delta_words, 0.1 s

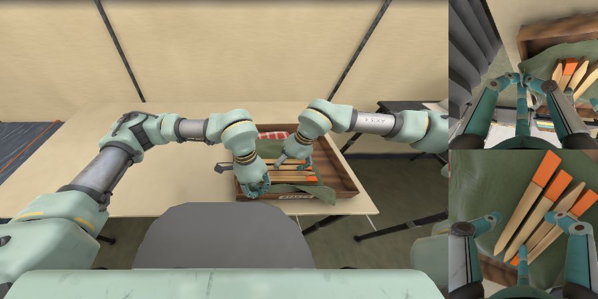R 246 483 340, 0 99 11, 0 11 -99, 81, tips 0 -48 147, 42 24 147, -42 24 147. L 102 451 207, 31 93 -17, -32 27 91, 3, tips 0 5 148, 9 -8 148, -9 -8 149. Base. Head 0 50. Camera 531, 0 77 64, 100 0 0

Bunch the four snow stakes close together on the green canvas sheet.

R left 1 down 3 near 1 tipaway 2 close 6t500503500i496498500m504498500 L right 0 close 3t500490495i492508495m510509493 B500500500
